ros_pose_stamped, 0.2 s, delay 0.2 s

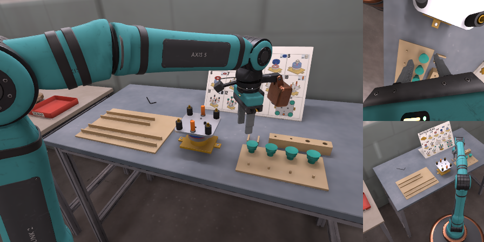R 641 -249 937, 0 1 -100, 73 69 0, 52. Camera 60 -453 1315, 68 53 -51, 58 -81 -8
pose: {position: {x: 0.6412, y: -0.2492, z: 0.9368}, orientation: {x: -0.396, y: -0.918, z: -0.002, w: 0.004}}
gripper: {position: 0.0515}

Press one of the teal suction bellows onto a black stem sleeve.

pose: {position: {x: 0.6565, y: -0.2753, z: 0.8988}, orientation: {x: -0.395, y: -0.918, z: 0.000, w: 0.001}}
